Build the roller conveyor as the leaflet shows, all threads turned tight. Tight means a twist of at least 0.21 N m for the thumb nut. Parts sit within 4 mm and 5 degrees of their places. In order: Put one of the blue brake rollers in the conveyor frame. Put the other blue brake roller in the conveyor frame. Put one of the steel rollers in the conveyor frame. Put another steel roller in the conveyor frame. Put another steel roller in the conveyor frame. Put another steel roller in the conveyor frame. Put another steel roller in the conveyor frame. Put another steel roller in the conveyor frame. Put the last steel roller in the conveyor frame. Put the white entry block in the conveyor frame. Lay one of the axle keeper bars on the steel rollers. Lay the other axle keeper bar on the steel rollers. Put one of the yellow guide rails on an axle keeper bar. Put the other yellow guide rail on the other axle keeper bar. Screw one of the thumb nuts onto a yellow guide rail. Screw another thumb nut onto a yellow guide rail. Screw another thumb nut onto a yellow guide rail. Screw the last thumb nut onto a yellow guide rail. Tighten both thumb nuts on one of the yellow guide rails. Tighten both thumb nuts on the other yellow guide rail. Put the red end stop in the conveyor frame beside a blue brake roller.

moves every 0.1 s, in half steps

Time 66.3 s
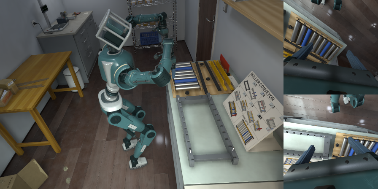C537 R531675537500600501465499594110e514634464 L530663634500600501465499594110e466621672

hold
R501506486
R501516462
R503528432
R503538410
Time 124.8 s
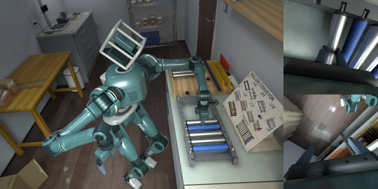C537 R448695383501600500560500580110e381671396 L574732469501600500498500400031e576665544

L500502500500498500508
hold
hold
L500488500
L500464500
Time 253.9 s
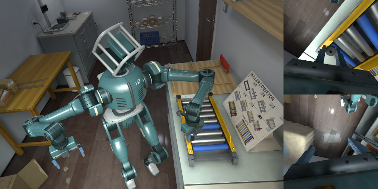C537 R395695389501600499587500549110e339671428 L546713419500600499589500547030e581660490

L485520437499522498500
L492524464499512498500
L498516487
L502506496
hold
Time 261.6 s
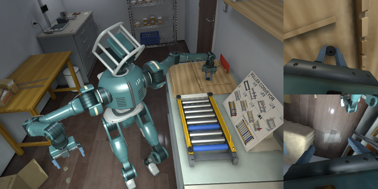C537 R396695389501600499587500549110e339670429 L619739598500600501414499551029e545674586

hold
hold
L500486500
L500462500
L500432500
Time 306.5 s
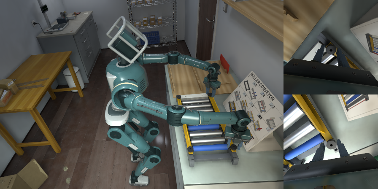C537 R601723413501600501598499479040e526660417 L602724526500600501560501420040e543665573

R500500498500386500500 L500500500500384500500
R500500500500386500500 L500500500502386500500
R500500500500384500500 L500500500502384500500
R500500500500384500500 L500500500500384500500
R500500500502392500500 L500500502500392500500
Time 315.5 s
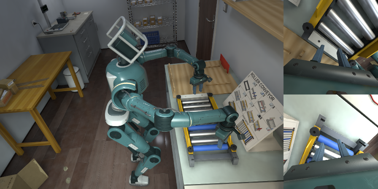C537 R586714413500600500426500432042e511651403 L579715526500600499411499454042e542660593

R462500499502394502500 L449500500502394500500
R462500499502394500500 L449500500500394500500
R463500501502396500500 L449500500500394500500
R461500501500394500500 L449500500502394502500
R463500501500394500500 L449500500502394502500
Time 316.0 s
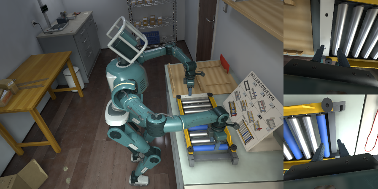C537 R576714413500600499513499401042e502652396 L565715526501600499487499401042e540658598

R464500499500396502500e465506481 L449500500502394500500
R462500499502396502500e468504484 L447500500502394500500
R461500501502394502500e463506483 L449500500502396500500
R461502501502394502500e466506485 L455500502500406502500
R463500501502394500500 L461498501500420502500
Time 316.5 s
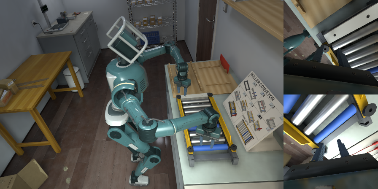C537 R566714413501600499589499454042e493654392 L552715526501600500572500431042e540657601

R463500501502394500500 L469500500502436500500
R463500501500394500500 L478500500502454500500
R461502501500396502500 L490500500500476500500
R461500501500394502500
R461500501502394502500 L500500500
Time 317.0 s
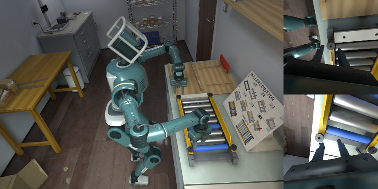C537 R555714413501600499583499555042e483657388 L546715527500600500595500468042e539656602

R463500501502396502500
R467500502502404500500
R471500501502416500500
R476500499500436502500
R482500499500454502500
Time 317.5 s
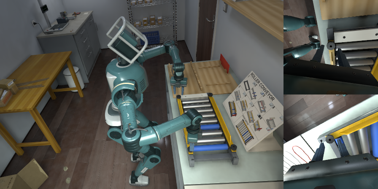C537 R547714413501600501523499597042e475661387 L546715527500600500594500467042e539656602

R492500500500476500500
hold
R500500500500498500500
hold
hold
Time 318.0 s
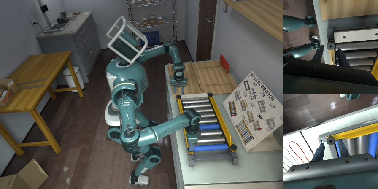C537 R545714413501600500507500600042e474661386 L546715527500600500594500467042e539656602

R502520500500494500500 L500514500500506500500
R502540500502488500500 L500528500500512500500
R500544500502490500500 L500534500500512500500
R500534498500494500500 L500530500
R500518500 L500524500500502500500
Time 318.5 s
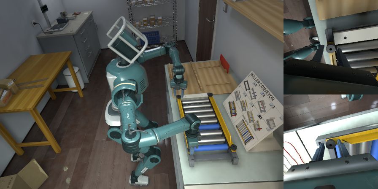C537 R545722413501600501500499600042e475662386 L546721526500600500592500461042e540659601

L500520500
L502510500
hold
L500500500
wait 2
R500500500500516500478 L500500502500516500478
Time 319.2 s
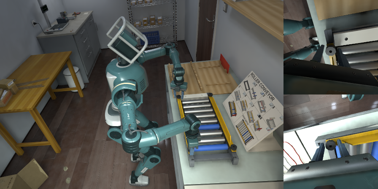C537 R545723413501600501500499600042e475662386 L546724527500600500592500461042e540661601

R500500500500536500500 L500500502500536500500
R500500500500570500500e500496502 L500500500500570500500
R500500500500598500500 L500500500500598500500
R500500500500612502500 L500500500500612500500
R500498500500616502500 L500500500500616502500
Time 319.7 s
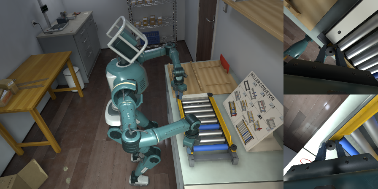C537 R545723413500600501562499579029e475661386 L546724527500600501548500412029e540661601

R500498500500616500500 L498500500500616502500
R500498500498616500500 L498500502500614500500e500496502
R500498500498614502500 L498500502500614500500
R500498500500616502500 L500500502500618502500
R500498500500616502500 L500500502500616502500
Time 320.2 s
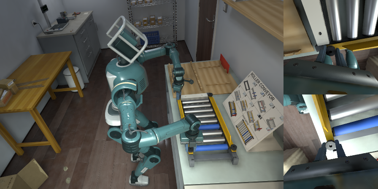C537 R545723413501600501599499486029e475662386 L546724527500600501448501415029e540661601

R500498500500616502500 L500500502500616502500
R500498500500614502500 L500498502500614500500e500496502
R500498500500616502500 L500498502500616500500
R500498500500618502500 L500498502500616502500
R500498500500616502500 L500498502500616502500
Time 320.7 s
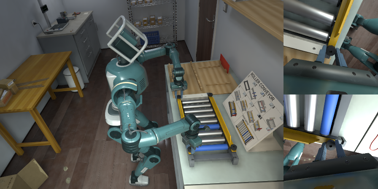C537 R545723413501600501546500411029e475662386 L546724527501600501400501493029e540661601

R500498500500614502500 L500498502500616502500
R500498500500616502500 L500498502500616502500
R500498500500616502500 L500498502500614502500e498492500
R500498500500616502500e502500500 L500498502500616502500
R500498500500616502500 L500498502500616500500
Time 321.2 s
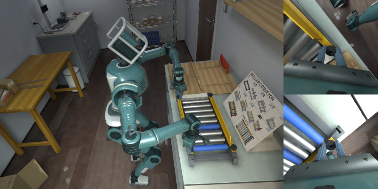C537 R545723413501600500438501422029e475663386 L546724527500600500453500588029e540660601

R500498500500616502500 L500498502500616500500
R500498500500616502500 L500498502502616500500
R500498500500616502500 L500498502502616502500
R500498500500614502500 L500498502500614502500
R500498500500616502500 L500498502500616500500
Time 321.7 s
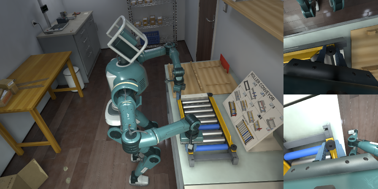C537 R545723413501600501401501514029e475662386 L546724527500600500552499585029e540660601

R500498500500616502500 L500498502500616500500
R500498500500608502500 L500498502500608502500
R500498500500570502500 L500498502500568502500
L500498502500526500500
hold
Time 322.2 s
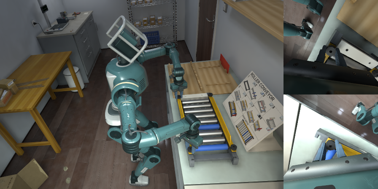C537 R545723413501600500436500577029e475662386 L546724527501600500596499529029e540661601

hold
R500496500502484500511 L500498502502484500511
R500496500502464500500 L500498502502464500500
R498498500500430502500 L500498500500430500500
R498502500500402502500 L500498498500402500500
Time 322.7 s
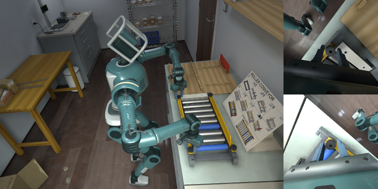C537 R545723413501600501423500564040e475662386 L546724527500600501589499545040e540661601

R500502500500388500500 L500500500500388500500
R500500500500386500500 L500500500500384498500
R500500502500386500500 L500500500500384498500
R500500502502384500500 L500500500500384500500
R500500500502384498500 L500500500500386500500
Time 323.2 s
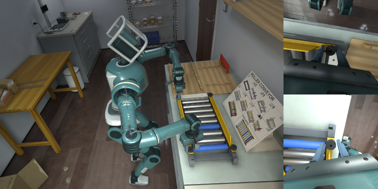C537 R545723413500600501409500459040e475663386 L546724527500600501498499600040e540661601

R500500500500384498500 L500500500500384500500e500498502
R498498500500384498500 L500500500500384498500
R500500500500384500500 L500500500500384498500
R500500500500384500500 L500500500500386500500
R500500500500384500500 L500498500500386500500
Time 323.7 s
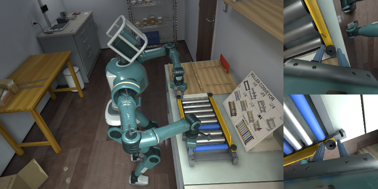C537 R545723413500600501480501402040e475663386 L546724527501600501418500557040e540662601

R500500500500386500500 L500500500500386500500
R500500500502386500500 L500500500500386498500e502498498
R500500500502386500500 L500500500500384498500
R500498500500386498500 L500498500500386498500
R500500500500386498500 L500500500500386500500
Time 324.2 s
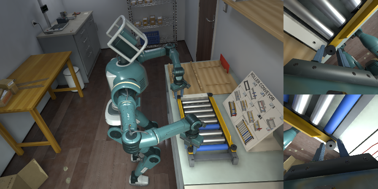C537 R545723413500600501581500442040e475663386 L546723527501600501414501448040e540662602

R500500500500384500500 L500500500500384500500
R500500500502384500500 L500500500500384500500e502498500
R500498500502386500500 L500498500500386500500
R500498500500386498500 L500498500500386498500
R500500500500384498500 L500500500502384498500
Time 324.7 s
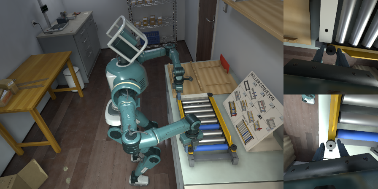C537 R545722413501600501591499541040e475663386 L546723527500600500502500400040e540662602

R500502500500384500500 L500500500502384500500
R500500498500386500500 L500500500500384500500
R500498500500386500500 L500500500500384498500
R500500500500394500500 L500500500500394498500e500496500
R500500500500430500500 L500500500500432500500
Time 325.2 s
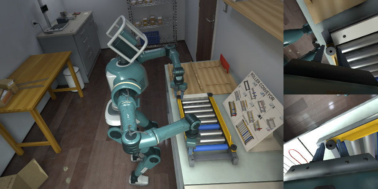C537 R545722413500600500512499599040e475663386 L546723527501600501587500450040e540663601

R500500500 L500500500
R500500500500496500500 L500502500500496500500
R500500500
hold
R500500500500502500480 L500500500500502500480
R500500500500516500500 L500498500500516500500
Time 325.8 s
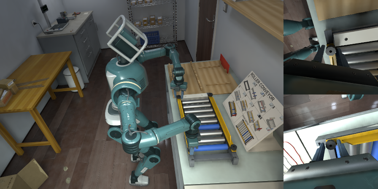C537 R545722413500600501500499600040e475663386 L546723527500600501592500460034e540663601

R500500500500536500500 L500498500500536500500
R500500500500568500500 L500500500500568500500
R500500500500596500500 L500500500500596502500
R500500500500612500500 L500498500500612502500
R500500500500616502500 L498498500500616502500
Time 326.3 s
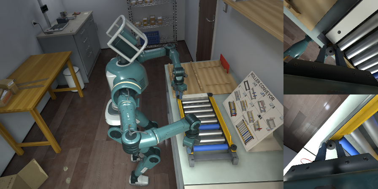C537 R545722413501600501554499584029e475663386 L546723527500600501556500417029e540663601

R500500500500614502500 L498498500500614502500
R500500500500616502500 L498498502500616502500e500492500
R500500500500614502500 L498498502500614502500
R500500500500614502500 L498498502500614502500
R500500500500616502500 L498498502502614502500
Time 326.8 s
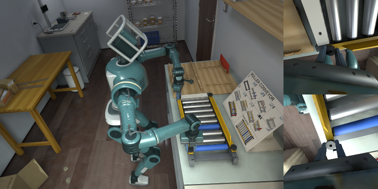C537 R545723413501600501599499486029e474663386 L546724526501600500448501415029e540662601

R500500500500616502500 L498498502502616502500
R500500500500614502500 L500498502502616502500
R500500500500616502500 L500498502502616502500e502494500
R500500500500616502500 L499498504502616502500
R500498500500614502500 L499498504502614502500
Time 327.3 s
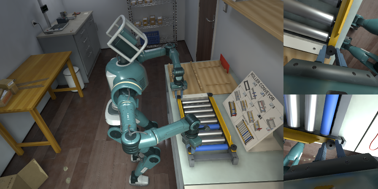C537 R545723413501600500536500407029e474663386 L546724526501600500400501504029e540661601

R500498500502614502500 L499498504502614502500
R500498500502616502500 L501498504502614502500e500494500
R500498500500616502500 L502498502502614502500
R500498500500616502500 L502498502502616502500
R500498500500616502500 L502498502502616502500
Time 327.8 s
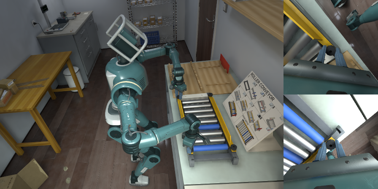C537 R545723413501600500438501422029e475663386 L546724526501600500453500588029e540661601

R500498500500616502500 L502498502502614502500
R500498500500614502500 L502498502502614502500e500490500
R500498500500614502500 L502498502502614500500
R500498500500614502500 L502498500500614500500
R500498500500614502500 L502498500500614500500
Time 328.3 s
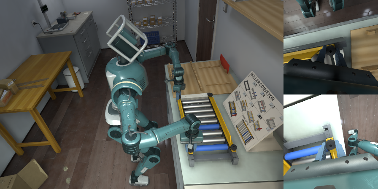C537 R545723413501600500401501515029e475664386 L546724527500600500553500585029e540660601

R500498500500614502500 L502498500500614500500
R500498500500608502500 L502498500500608500500
R500498500502570502500 L502496500500570500500
hold
L500496500502504500500
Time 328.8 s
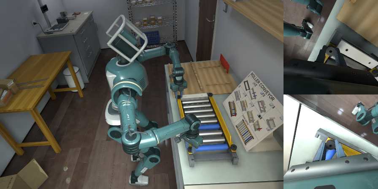C537 R545723413501600500435500576029e475664386 L546724527500600500596500529029e540660602

R500498500500500500500
hold
L500496500500500500500
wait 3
R500496500 L500494500
hold
hold
R500496500500484500511 L500494500500484500511
R500496500500464500500 L500494500500464500500
